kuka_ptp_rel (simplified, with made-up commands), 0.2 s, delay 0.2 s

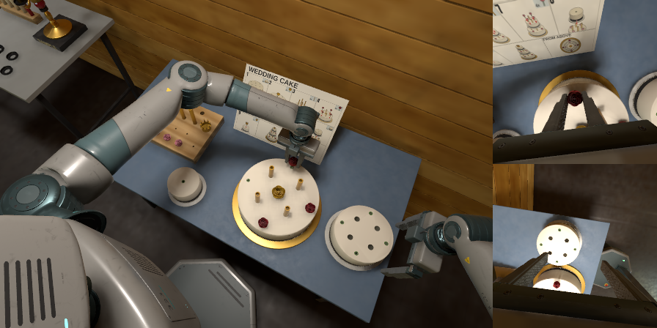R joints 108 54 -123 100 -75 67 -66, 592 -346 296, -4 14 -99, -97 -26 0, 128. L joints 82 15 -105 75 86 -72 76, 675 58 160, 0 0 -100, 26 -97 0, 34. Torso joints 781. Base. Camera 231 -172 1116, 30 33 -90, 69 -72 -3

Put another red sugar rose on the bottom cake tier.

L: PTP_REL {A1 -0.94, A2 -0.34, A3 -0.04, A4 -1.02, A5 -0.53, A6 0.53, A7 -0.44}
L: GRIP(30.0)
